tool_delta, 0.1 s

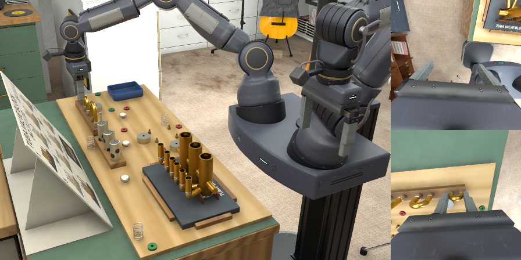R -381 655 1438, 0 100 0, -44 0 90, 37. L 258 459 816, 0 100 0, -44 0 90, 110. Base. Camera 1583, 0 48 88, 100 -1 0

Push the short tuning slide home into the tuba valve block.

R499500500500500500463 L500500500500500500500
